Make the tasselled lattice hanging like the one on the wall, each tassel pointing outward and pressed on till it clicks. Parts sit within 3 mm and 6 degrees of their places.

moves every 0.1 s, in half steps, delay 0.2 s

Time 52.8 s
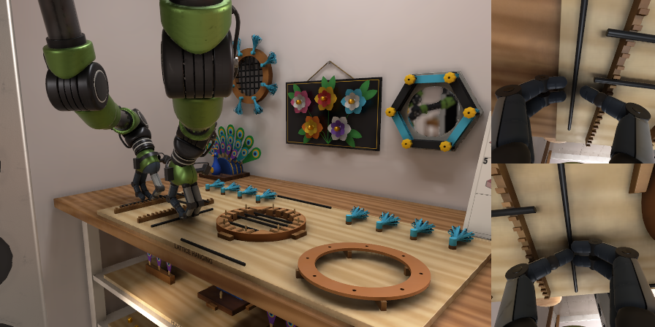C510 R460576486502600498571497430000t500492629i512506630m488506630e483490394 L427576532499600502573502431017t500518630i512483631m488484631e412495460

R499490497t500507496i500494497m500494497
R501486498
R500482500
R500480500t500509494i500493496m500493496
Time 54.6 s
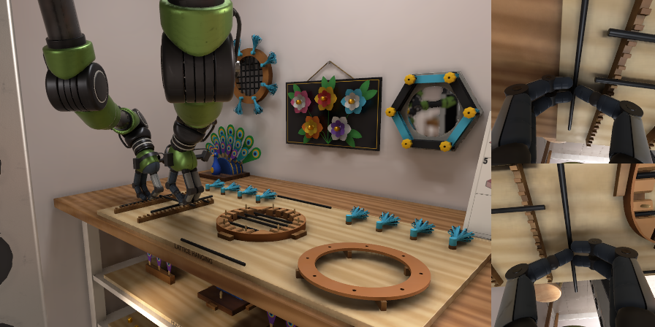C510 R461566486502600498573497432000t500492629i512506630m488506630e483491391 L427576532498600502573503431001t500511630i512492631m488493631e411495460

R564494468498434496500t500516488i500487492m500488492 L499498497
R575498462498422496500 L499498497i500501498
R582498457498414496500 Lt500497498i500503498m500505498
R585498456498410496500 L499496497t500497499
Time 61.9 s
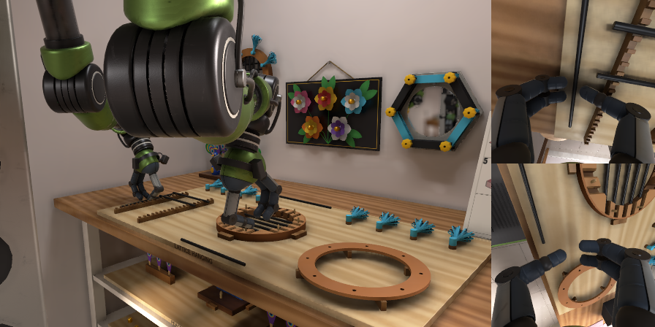C510 R504560422522595522567469567017t500482629i512516630m488516631e485498337 L425576531496600504575506435016t500517629i512484631m488484631e411496458

hold
hold
Lt500496501i500505500m500505500
L498500496
Li500505500m500505500
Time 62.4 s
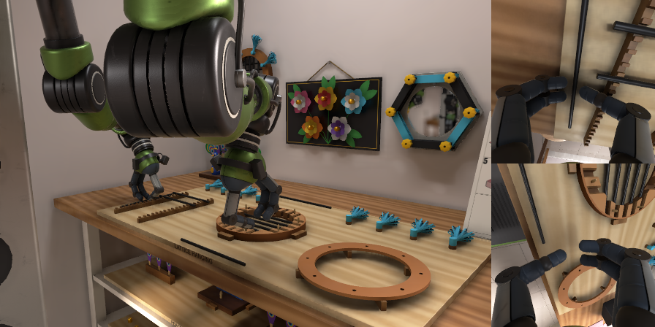C510 R504560422522595522567469567017t500482629i512516630m488516631e485498337 L426576531495600504575506435016t500517629i512484631m488484631e411496457

Lt500495500i500505500m500505500
Lt500495500i500505500m500505500
Lt500495500i500505500m500505500
L499498497t500496501i500505500m500505500
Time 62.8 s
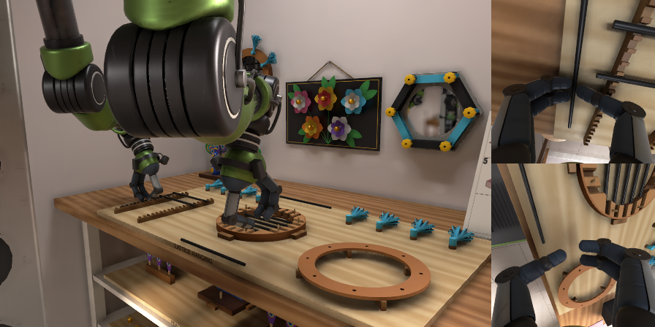C510 R504560422522595522567469567017t500482629i512516630m488516631e485498337 L425576531495600504575506435005t500512629i512490631m488490631e411496457

Lt500501500i500500499m500501499
L499498497t500497498i500502498m500502498
L499498497t500497497
Lt500495498i500503499m500503499
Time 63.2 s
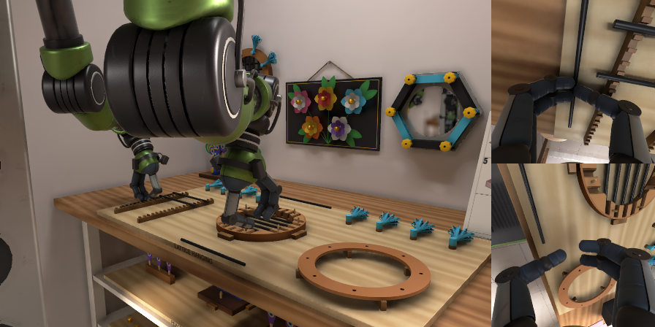C510 R504560422522595522567469567017t500482629i512516630m488516631e485498337 L425576531495600504575507435000t500510630i512493631m488493631e411496457

L501496498t500497499
L501496498i500504499m500504498
Lt500497498i500504498
Lt500496498i500504498
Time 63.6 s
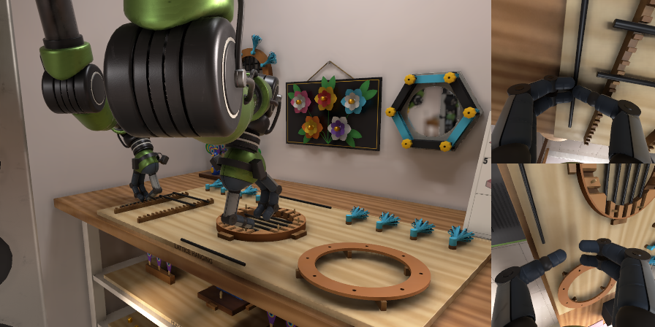C510 R504560422522595522567469567017t500482629i512516630m488516631e485498337 L425576531495600504575506435000t500508629i512493631m488493631e411496457

L498496499
Lt500495497i500505497m500505497
hold
L501496498t500494496i500506497m500506496
L501494498
L501490498t500493496m500507496
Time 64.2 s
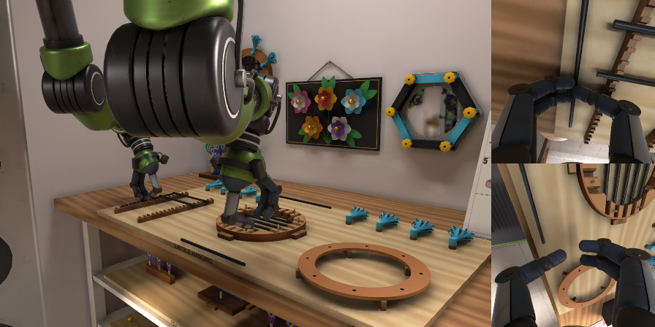C510 R504560422522595522567469567017t500482629i512516630m488516631e485498337 L425576531495600504575506435000t500508629i512494631m488494631e411496457

L499486497
L499482497t500492495i500507496
L499478497t500491494m500508495
Li500508495
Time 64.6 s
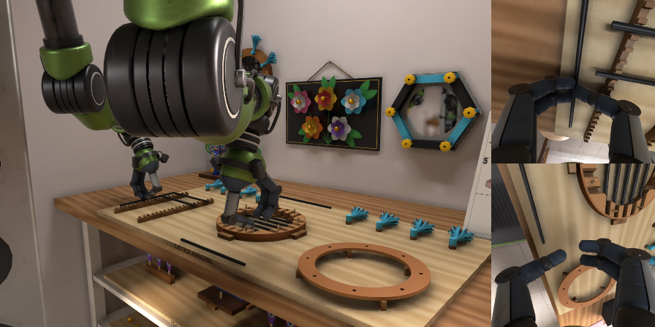C510 R504560422522595522567469567017t500482629i512516630m488516631e485498337 L425575531495600504575506435000t500508629i512494631m488494631e411496456

hold
Lt500490493i500509495m500509494
hold
Lt500489492i500509494m500510493
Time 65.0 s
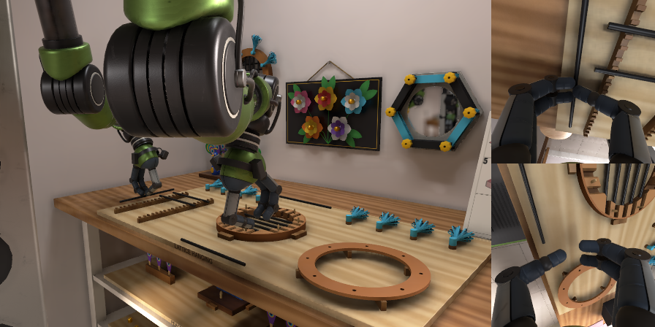C510 R504560422522595522567469567017t500482629i512516630m488516631e485498337 L425572531495600504575506435000t500508629i512494631m488494631e411496456

hold
L500494500t500488491i500510493m500511493
L500486500
L501472498t500487490i500511493
L502460497
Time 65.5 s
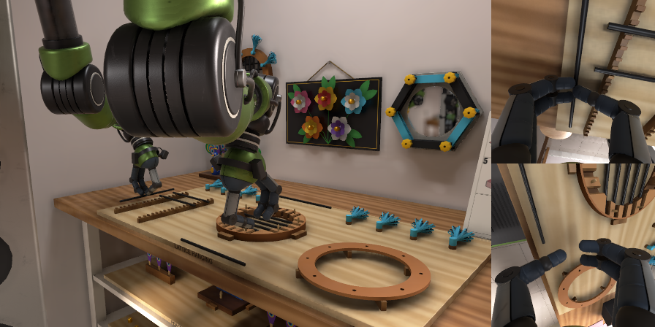C510 R504560422522595522567469567017t500482629i512516630m488516631e485498337 L425572531495600504575506435000t500508629i512494631m488494631e411496456

L511456488t500486490i500512493m500512492
L524462479
L545474461498502499500t500485489i500512492m500513491
L566484445
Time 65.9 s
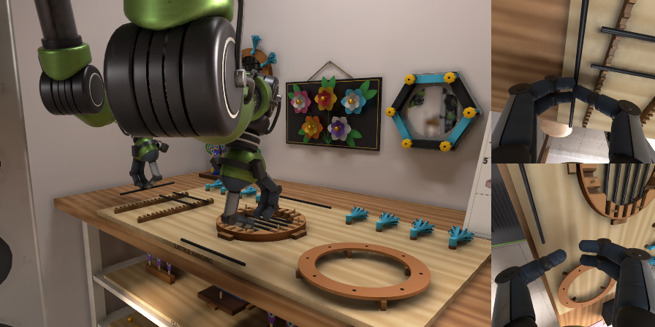C510 R504560422522595522567469567017t500482629i512516630m488516631e485498337 L426566530495600504575507435000t500508629i512494631m488494631e411497454

L586492429498504499500
L603496416
L614498408499504497500
L619498404
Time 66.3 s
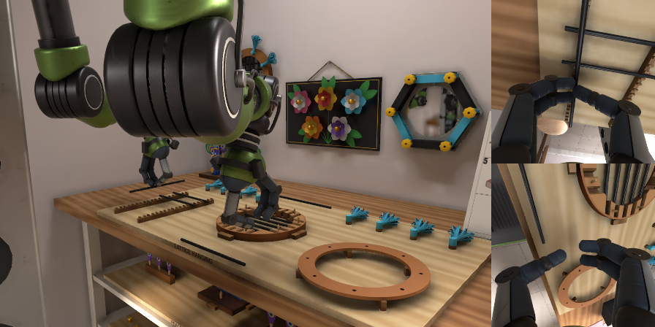C510 R504560422522595522567469567017t500482629i512516630m488516631e485498337 L437564522495600504574506434000t500508629i512494631m488494631e413498448

L620498402499504497500
L620498402
L620500402499504497500
L620500402
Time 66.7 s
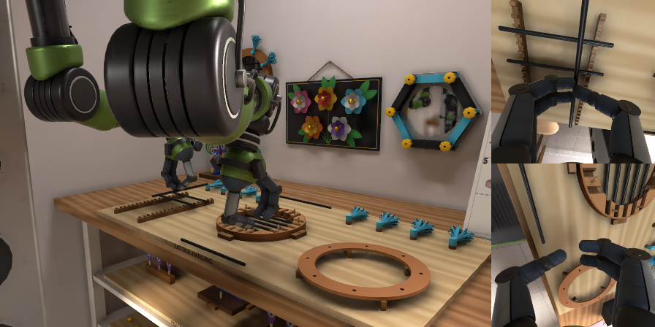C510 R504560422522595522567469567017t500482629i512516630m488516631e485498337 L456564507496600504573506432000t500508629i512494631m488494631e413499438

L622500403498504496500
L622498403498504496500
L622498403
L621498405499504497500
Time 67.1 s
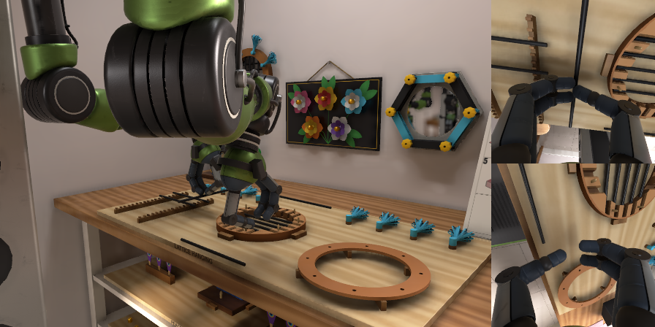C510 R504560422522595522567469567017t500482629i512516630m488516631e485498337 L476564491496600503572505431000t500508629i512494631m488494631e413500434

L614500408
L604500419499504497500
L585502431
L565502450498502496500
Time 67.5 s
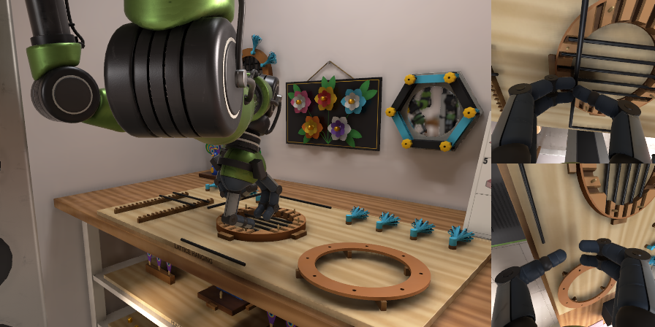C510 R504560422522595522567469567017t500482629i512516630m488516631e485498337 L495564476497600503571505429000t500508629i512494631m488494631e416499435

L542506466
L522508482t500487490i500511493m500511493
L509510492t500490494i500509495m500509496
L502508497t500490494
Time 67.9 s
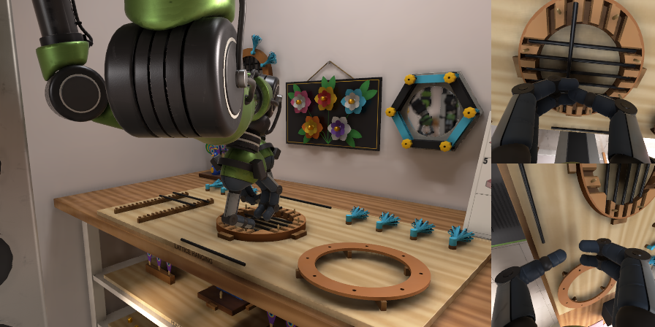C510 R504560422522595522567469567017t500482629i512516630m488516631e485498337 L505564468498600502570503428000t500502625i512498628m488499627e420499436

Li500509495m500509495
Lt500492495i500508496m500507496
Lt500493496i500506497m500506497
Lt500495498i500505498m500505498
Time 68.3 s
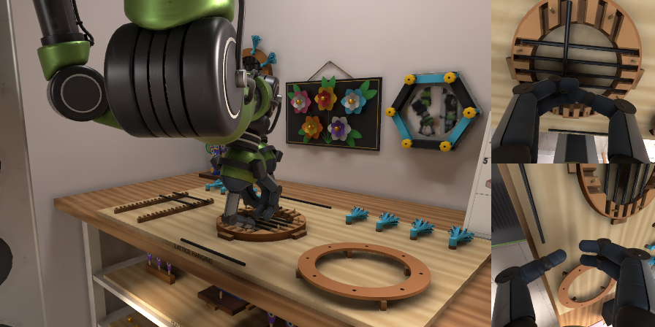C510 R504560422522595522567469567017t500482629i512516630m488516631e485498337 L506566468498600502570503428000t500502626i512499629m488499628e421499436

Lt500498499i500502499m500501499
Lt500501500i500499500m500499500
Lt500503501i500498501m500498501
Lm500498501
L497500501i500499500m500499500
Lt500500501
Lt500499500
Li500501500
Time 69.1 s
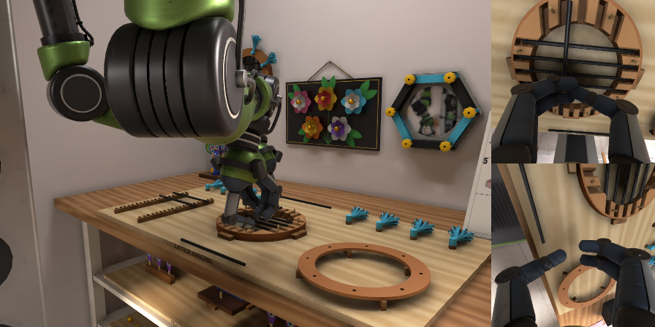C510 R504560422522595522567469567017t500482629i512516630m488516631e485498337 L506566468498600502570503428000t500505628i512496630m488496630e421499436

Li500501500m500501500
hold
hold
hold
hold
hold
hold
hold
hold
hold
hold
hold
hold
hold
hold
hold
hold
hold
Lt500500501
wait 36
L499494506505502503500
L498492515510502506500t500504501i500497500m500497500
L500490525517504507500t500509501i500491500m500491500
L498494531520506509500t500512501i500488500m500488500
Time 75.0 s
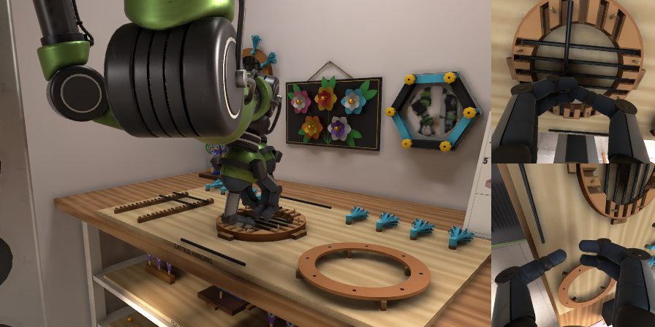C510 R504560422522595522567469567017t500482629i512516630m488516631e485498337 L506566468498600502570503428000t500504629i512496631m488496630e421499436

L499498527517506507500t500510500i500490500
L500502516
L499506506
L499508502502500501500
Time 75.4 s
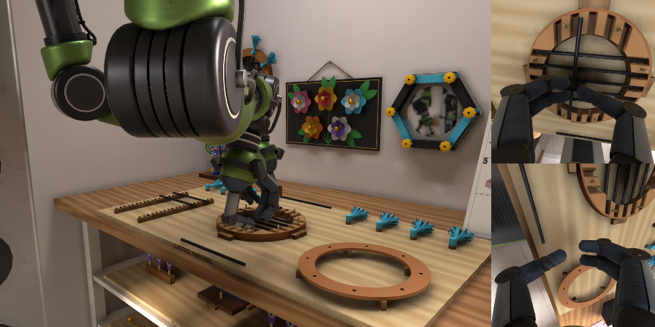C510 R504560422522595522567469567017t500482629i512516630m488516631e485498337 L506565473494599512567513427012t500515630i512486631m488486630e422499437

hold
hold
hold
hold
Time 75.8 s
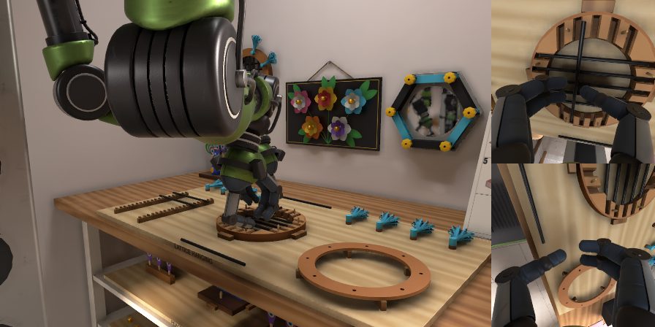C510 R504560422522595522567469567017t500482629i512516630m488516631e485498337 L506566474493599514567515427017t500518629i512484631m488484631e423499437

L498510499
L500520500
L500528500
L500530500
L500528500
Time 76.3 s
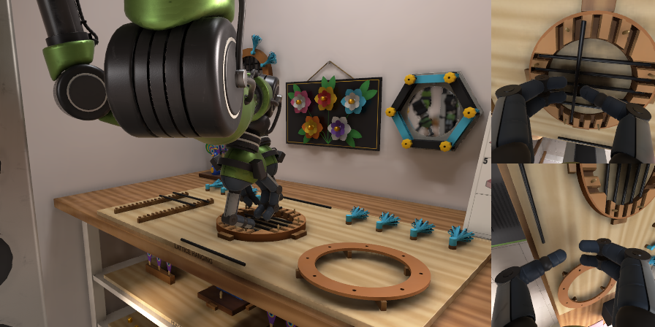C510 R504560422522595522567469567017t500482629i512516630m488516631e485498337 L506568474493599514567515427017t500518629i512484631m488484631e423499437

L499524497
L499518497
L499512497
hold
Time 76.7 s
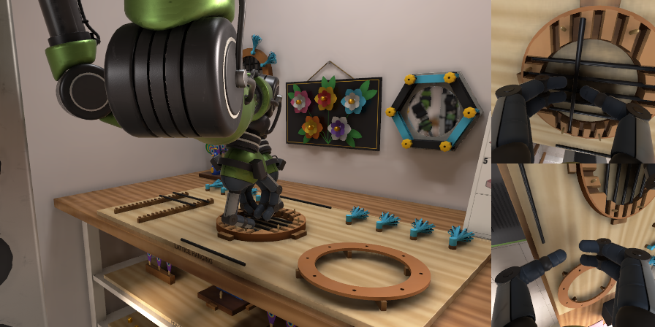C510 R504560422522595522567469567017t500482629i512516630m488516631e485498337 L506572474492599514567515427017t500518629i512484631m488484631e424498438

L498504499
hold
hold
hold
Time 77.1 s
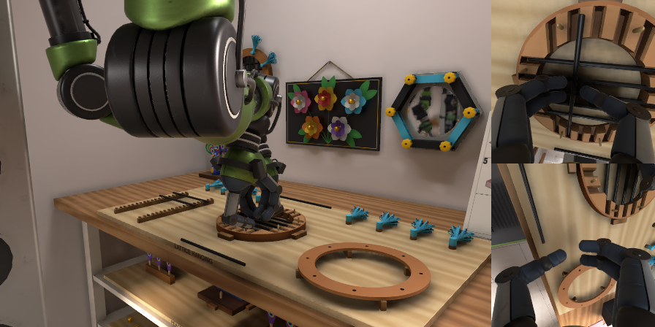C510 R504560422522595522567469567017t500482629i512516630m488516631e485498337 L506574474493599514567515427017t500518629i512484631m488484631e425498438

L498498499t500496500i500504500m500504500
Lt500495500i500505500m500505500
L497498498i500505500m500505500
Lt500495500i500505500m500505500
Lt500495500i500505500m500505500
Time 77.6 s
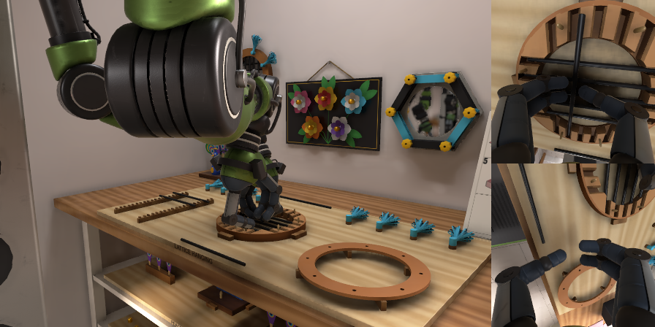C510 R504560422522595522567469567017t500482629i512516630m488516631e485498337 L506574474493599514567515427012t500515629i512486631m488486631e425498438

Lt500495500i500505500m500505500
Lt500499500i500501500m500501500
Lt500498498i500502498m500502498
Lt500496496i500504497m500503497
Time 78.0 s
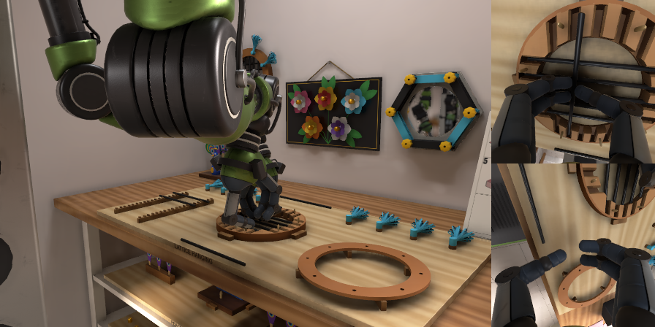C510 R504560422522595522567469567017t500482629i512516630m488516631e485498337 L506574474493599514567515427003t500511630i512491631m488491631e424498438

Lt500494496i500505497m500504497
hold
L500496500m500504498
L498494499
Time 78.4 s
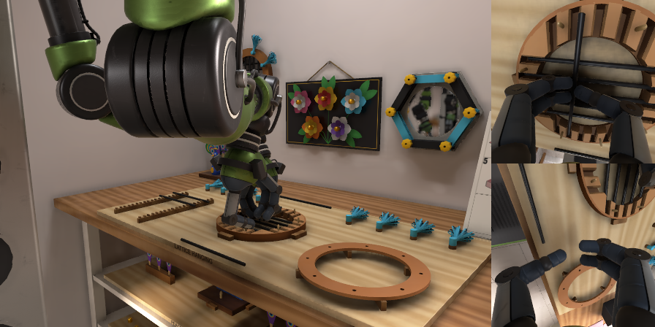C510 R504560422522595522567469567017t500482629i512516630m488516631e485498337 L506574474493599514567515427002t500510628i512491631m488491630e424498438

L498492499
L498488499
L499482497
L501478498
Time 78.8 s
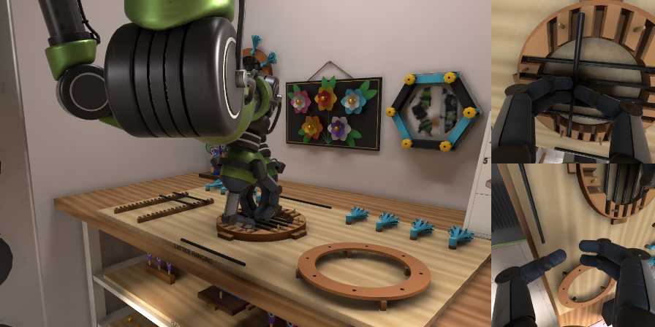C510 R504560422522595522567469567017t500482629i512516630m488516631e485498337 L506574474493599514567515427001t500510628i512491631m488491630e424498438

L501478498
L498484499
hold
hold
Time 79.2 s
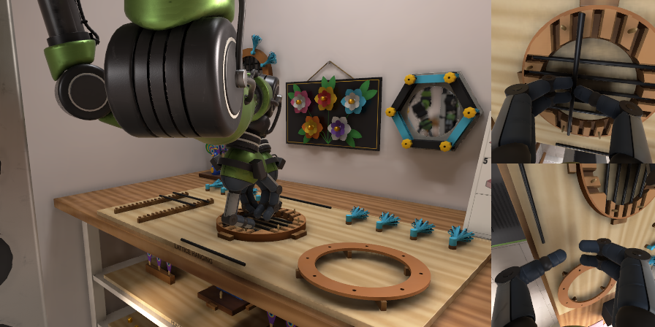C510 R504560422522595522567469567017t500482629i512516630m488516631e485498337 L506571474493599514567515427001t500510628i512491631m488491630e424498438

hold
hold
L500492500
L501484498
L507476492503496506500
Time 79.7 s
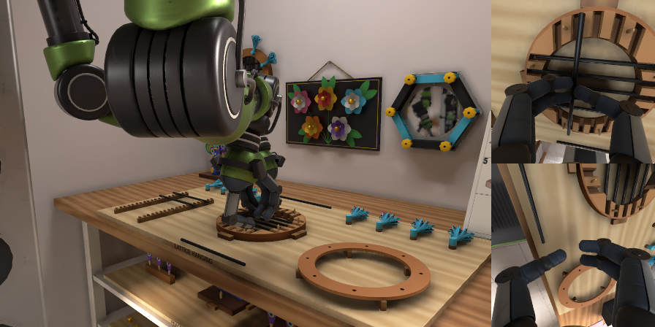C510 R504560422522595522567469567017t500482629i512516630m488516631e485498337 L506570474493599514567515427001t500510628i512491631m488491630e423498438

L512474486506494513500
L519482483508494518500
L522496482507494520500
L517504487506494515500
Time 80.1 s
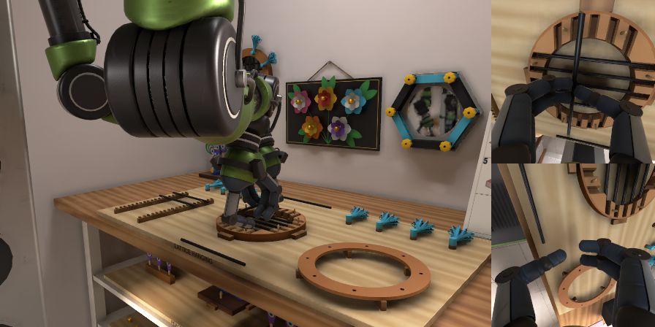C510 R504560422522595522567469567017t500482629i512516630m488516631e485498337 L507566473488598515568519429001t500510628i512491631m488491630e425498438

L507510492
L502508497
hold
L498502499
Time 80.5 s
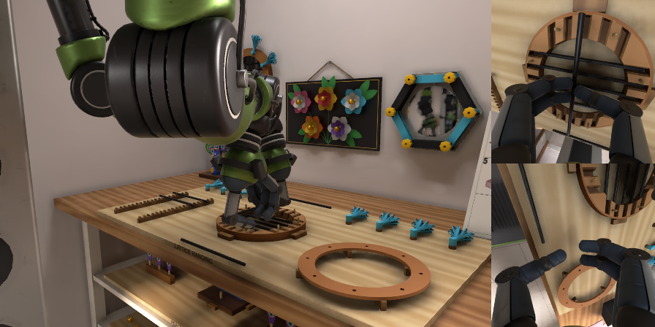C510 R504560422522595522567469567017t500482629i512516630m488516631e485498337 L509567471480596518568527431001t500510628i512491631m488491630e430497439

hold
hold
L498506499
L499514497501502498500
L499520497
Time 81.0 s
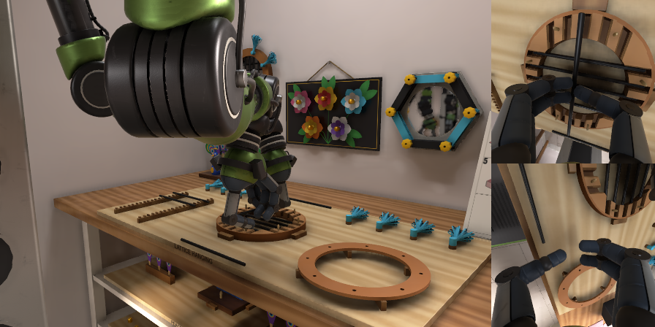C510 R504560422522595522567469567017t500482629i512516630m488516631e485498337 L509568471480596518568527431001t500510628i512491631m488491630e430497439

L499524497
L498522499
L498520499503500499500
L498516499
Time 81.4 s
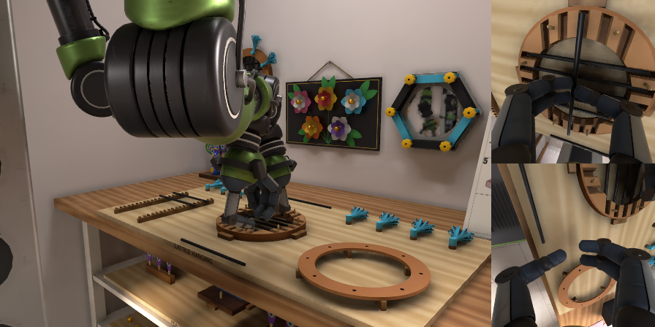C510 R504560422522595522567469567017t500482629i512516630m488516631e485498337 L509571471481596518567526431001t500510628i512491631m488491630e430497439

L498514499
hold
L498504499t500496499i500505497m500505498
hold
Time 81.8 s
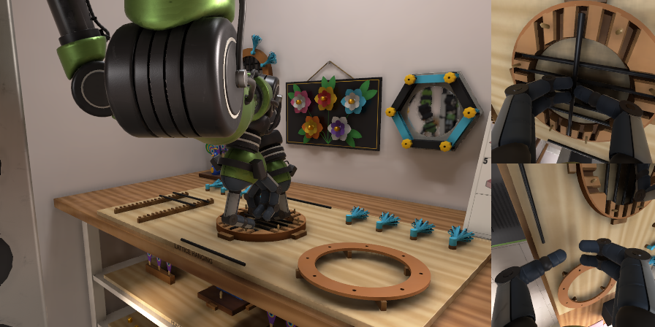C510 R504560422522595522567469567017t500482629i512516630m488516631e485498337 L509574471481596519567527431001t500510628i512491631m488491630e430497439

hold
hold
Lt500498499i500502499m500502499
L498496499t500500499i500501500m500500499
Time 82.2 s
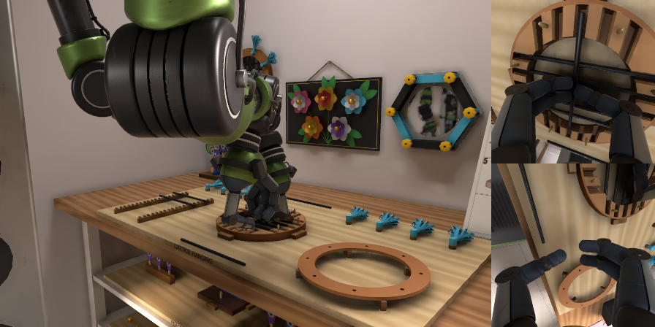C510 R504560422522595522567469567017t500482629i512516630m488516631e485498337 L509574471481596519567527431001t500510629i512491630m488492631e430497439

Lt500502500i500498500m500498500
L498496499t500503500i500497500m500497500
L498496499t500504500i500496500m500496500
R497500501 L498494499t500505500i500494500m500494500
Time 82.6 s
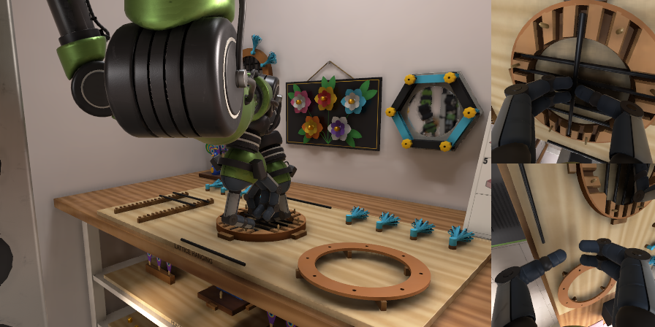C510 R504560422522595522567469567017t500482629i512516630m488516631e485498337 L509574471481596519567527431004t500512629i512490631m488490631e430497439

R488498505497498501500 L498488499t500504500
R474498509495498504500 L498482499
R448500519493500505500 L498470499m500498500
R422504527492500507500 L496460502498498499500
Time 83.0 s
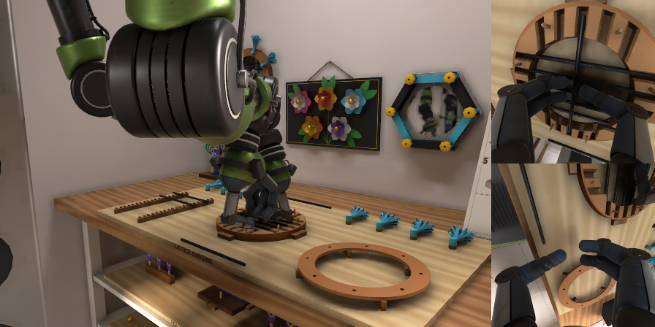C510 R503560422522595522567469568017t500482629i512516630m488516631e485498337 L509573471481596519567527431015t500517630i512485631m488485631e430497439

R405514534490500510500 L485460510498488499500
R403524537485500514500 L469466522497478498500
R419536530483500518500 L447478541496460495500
R442542522482500520500 L424488558495442493500
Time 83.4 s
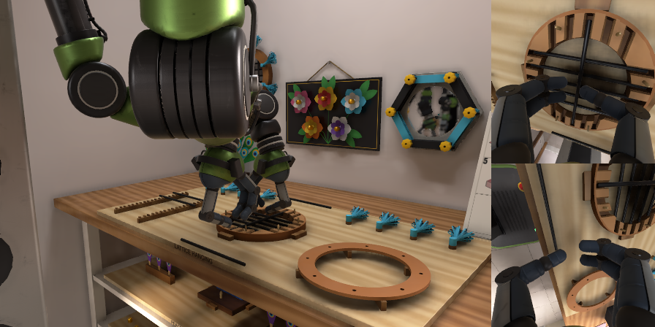C510 R492561427518597517568475569017t500482629i512516630m488516631e488499342 L508567472481596518570526433017t500517630i512484631m488484631e429498438

R466538511487500515500 L400496574494424490500
R484528505 L384498586495412488500
R493516501 L376498593498404487500
L371498594499402486500
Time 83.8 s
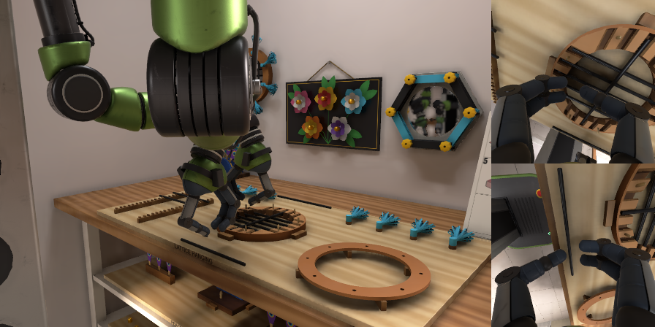C510 R482567430509599508569488571017t500482629i512516630m488516631e489500352 L496566481481598508589521459017t500517630i512484631m488483631e421499437

L370498596501400487500
L370500596503400486500
L373500594505402487500
L378500589507406488500
